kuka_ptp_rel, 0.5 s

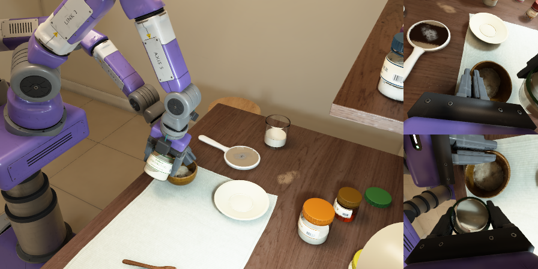R joints 42 22 -35 121 15 40 88, 134 -458 90, -4 30 -95, 12 -95 -30, 72. L joints -44 96 31 66 108 -9 18, 240 -482 40, -5 -72 -69, -100 2 5, 8. Torso joints 204. Camera -473 -918 717, 72 40 -57, 49 -87 2

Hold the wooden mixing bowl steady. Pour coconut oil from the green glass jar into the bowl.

R: PTP_REL {A1 -9.11, A2 11.96, A3 -5.95, A4 -11.21, A5 -8.89, A6 15.30, A7 17.14}
R: GRIP(61.5)
L: PTP_REL {A1 0.07, A2 0.12, A3 0.17, A4 -0.13, A5 0.02, A6 -0.14, A7 -0.19}
L: GRIP(0.5)
